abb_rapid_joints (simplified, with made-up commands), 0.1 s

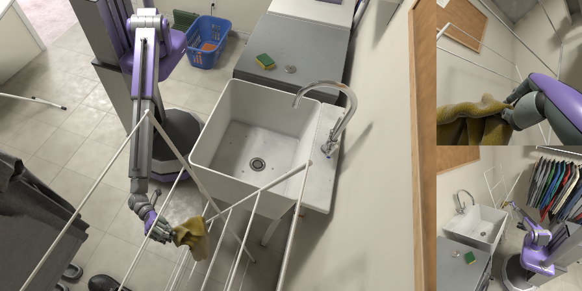R joints 70 66 311 133 -60 -106, 510 -751 287, 96 -16 -22, 11 -50 86, 0, tips 17 40 122, 21 55 121, 3 50 124, -12 48 119, -28 50 106. Torso joints 608. Camera 754 -923 1261, -20 51 -84, 93 36 0
MoveAbsJ [69.6,65.5,310.7,133.4,-60.4,-105.6], v10, fine, tool0;
g_MoveTo 0.0;
Set_thumb [16.8,40.2,121.6];
Set_index [21.4,55.5,121.3];
Set_middle [2.5,49.7,123.7];
Set_ring [-12.1,48.1,119.3];
Set_little [-28.0,49.6,106.1];
Set_torso [607.8];

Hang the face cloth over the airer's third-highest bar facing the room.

MoveAbsJ [69.5,63.8,319.3,131.5,-60.0,-113.1], v400, fine, tool0;
g_MoveTo 0.5;
Set_thumb [21.1,76.8,97.3];
Set_index [19.2,30.5,109.4];
Set_middle [5.8,35.6,115.8];
Set_ring [-12.1,48.1,119.2];
Set_little [-27.8,49.4,106.6];
